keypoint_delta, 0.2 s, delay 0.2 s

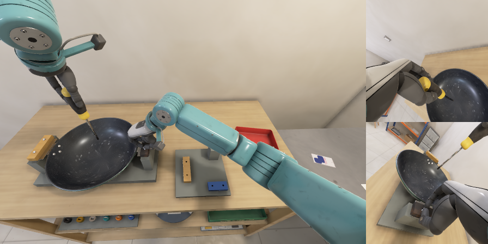R -140 448 309, 0 100 0, -96 0 28, 0, tips 18 35 106, 19 54 108, 6 44 68. L -291 242 319, 0 100 0, 81 0 -59, 23, tips 16 -26 124, 25 -64 126, 6 -63 126. Base. Head -3 46. Camera 576, 0 72 70, 100 0 0

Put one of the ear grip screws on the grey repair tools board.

R513480495505500500496500502t500503499i501497499m500500499 L500500500488499509512499491t502482495i498511497m500507497 B500500500
